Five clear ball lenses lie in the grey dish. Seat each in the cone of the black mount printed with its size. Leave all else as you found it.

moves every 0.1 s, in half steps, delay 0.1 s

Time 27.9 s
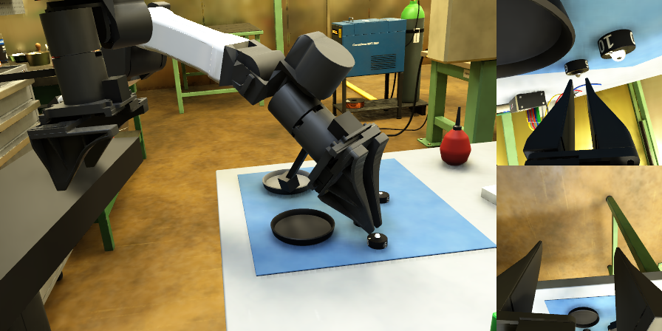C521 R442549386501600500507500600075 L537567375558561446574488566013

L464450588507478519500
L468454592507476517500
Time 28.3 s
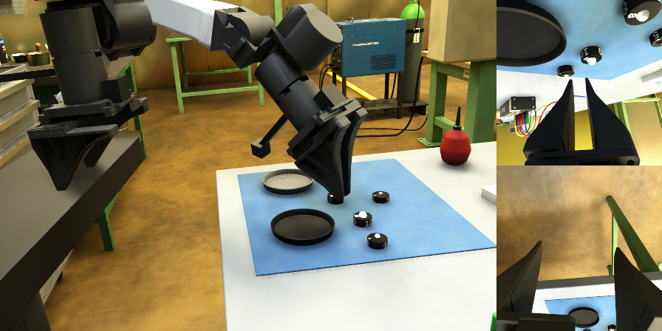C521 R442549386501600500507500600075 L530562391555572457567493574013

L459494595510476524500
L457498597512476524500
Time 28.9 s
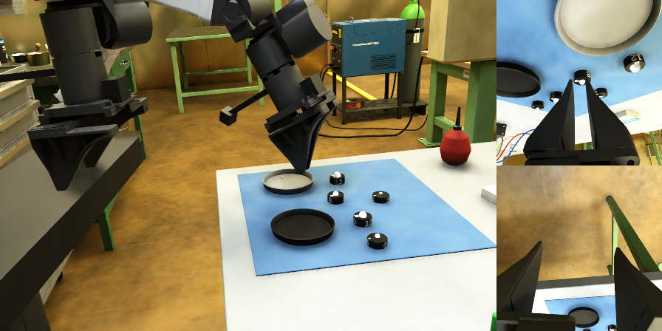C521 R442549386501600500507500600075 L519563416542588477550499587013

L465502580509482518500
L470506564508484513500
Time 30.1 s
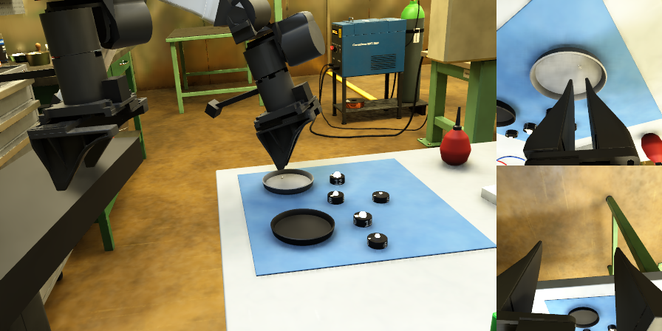C521 R442549386501600500507500600075 L513568430533594487539499592013

L501544506505498505500
L499536506505498505500
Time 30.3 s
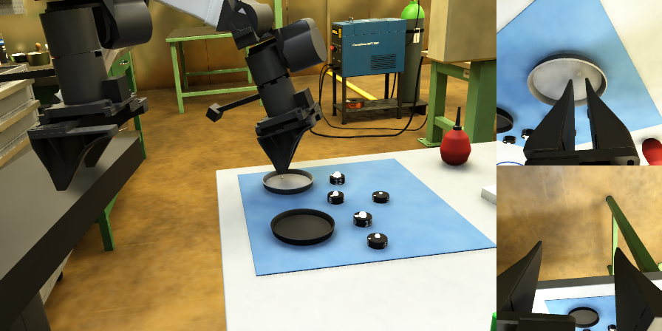C521 R442549386501600500507500600075 L513570430532594488539498592013

hold
hold
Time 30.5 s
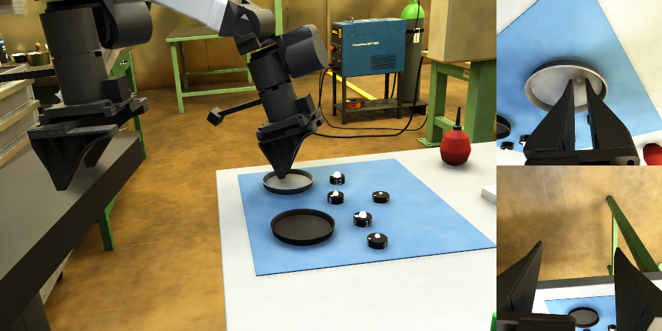C521 R442549386501600500507500600075 L513573430531595489539498592013

L499516506
hold
L499514504502500502497
L502506502502498500496
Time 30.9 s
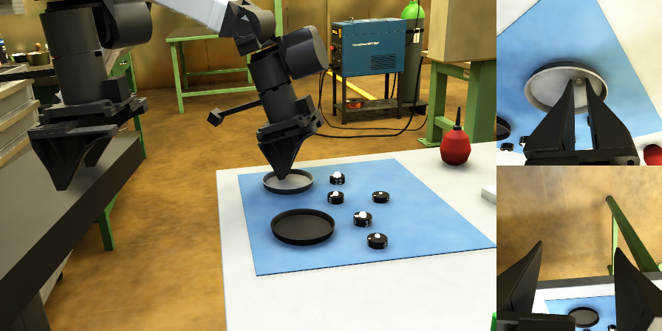C521 R442549386501600500507500600075 L513573430531595489539498592013

L504498501500498498500
L506496503500498498497
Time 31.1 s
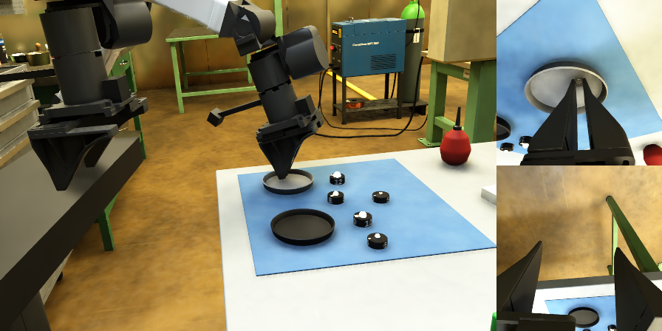C521 R442549386501600500507500600075 L513573430531594489539498592008

hold
L504496503500500498504
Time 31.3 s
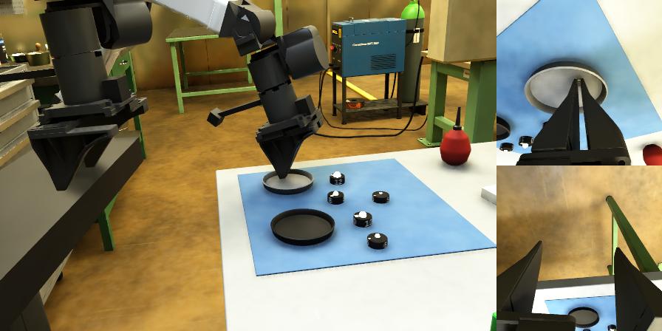C521 R442549386501600500507500600075 L513573430531594489539498592004

hold
hold
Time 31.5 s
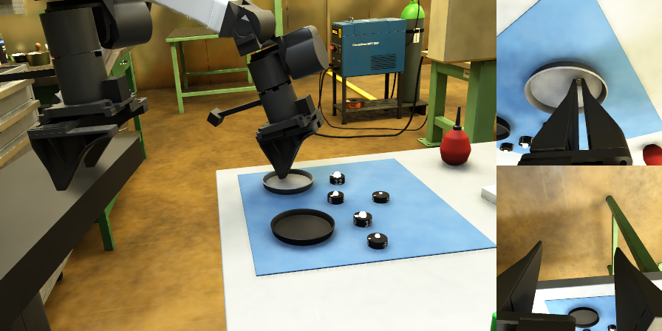C521 R442549386501600500507500600075 L513573430531594489539498592005

hold
L504496501500500498497
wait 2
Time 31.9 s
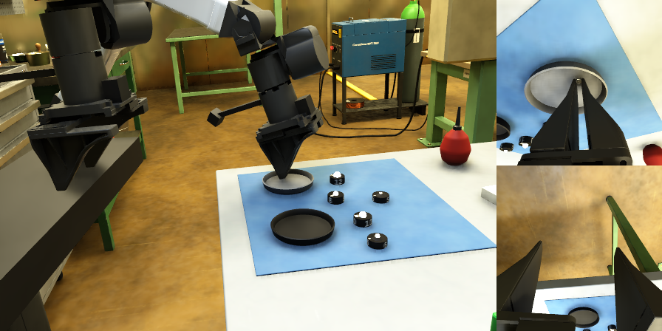C521 R442549386501600500507500600075 L513573430531595489539498592004

L504496503
hold
L504496501500500498509
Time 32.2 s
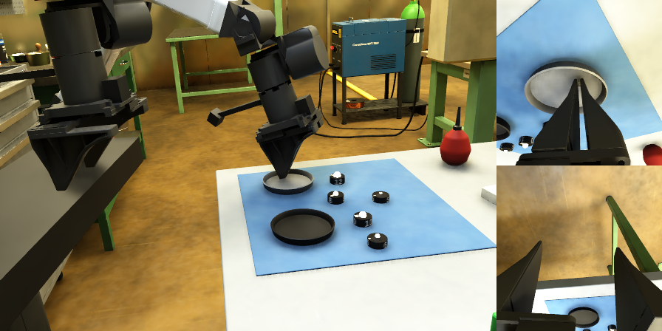C521 R442549386501600500507500600075 L513573430531594489539498592003

hold
L504496501500500498509
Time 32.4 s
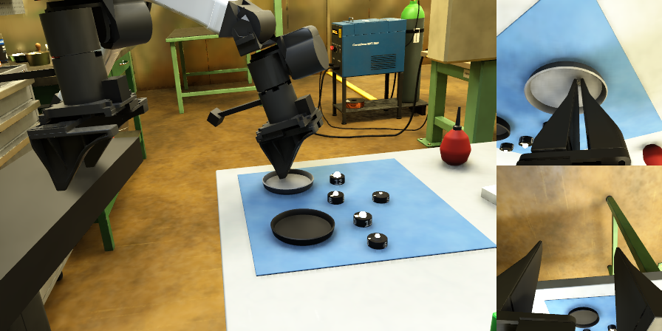C521 R442549386501600500507500600075 L513573430531595489539498592004

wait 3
L506468499499500496500
L515444492497500491500
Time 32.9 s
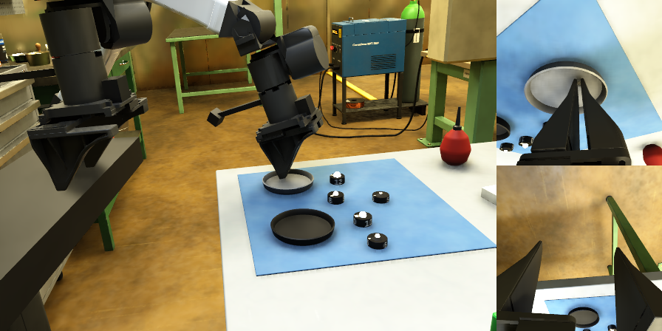C521 R442549386501600500507500600075 L513573430531594489539498592004

L540442474494502485500
L568452454488502476500
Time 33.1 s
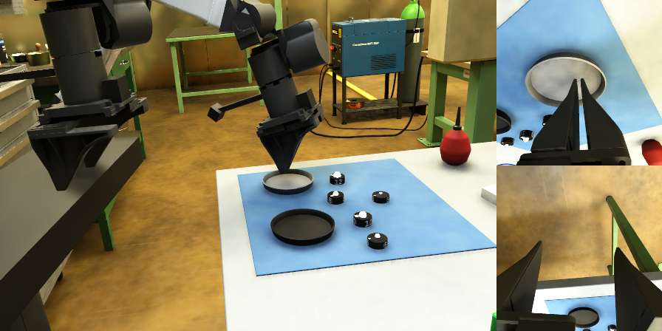C521 R442549386501600500507500600075 L514569429532594488539498592004

L580468439484504471500
L577488435484506471500
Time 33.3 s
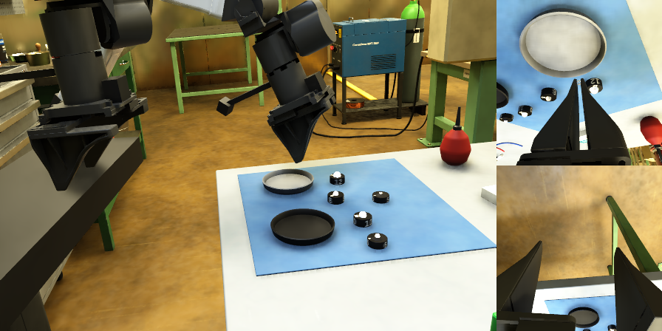C521 R442549386501600500507500600075 L521563425541590484539499592004

L573504434486506474500
L571510434486506476500
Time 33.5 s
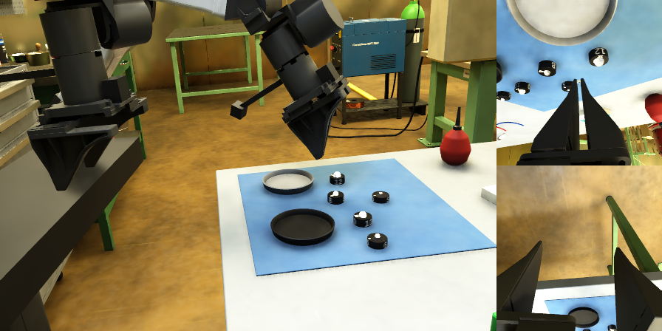C521 R442549386501600500507500600075 L529561419550584479541499591004

L573512436484506473500
L572510438484506473500
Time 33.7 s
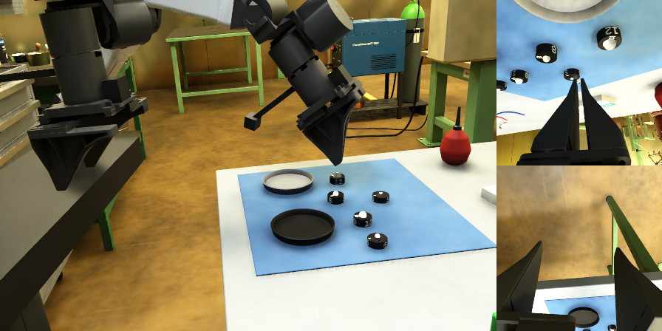C521 R442549386501600500507500600075 L536562414556579474542500591004

L563514447486506476500
L554518454489506480500
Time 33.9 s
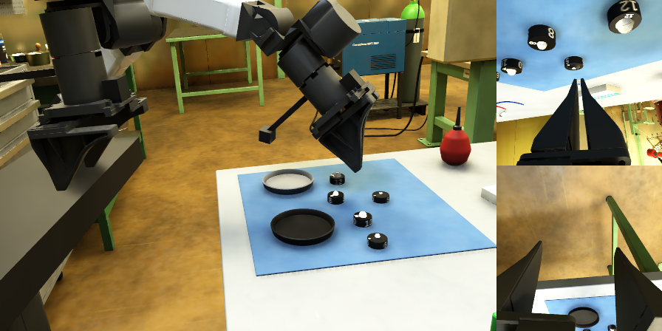C521 R442549386501600500507500600075 L542563409562572470543500590004

L533524469492504487500
L517526478
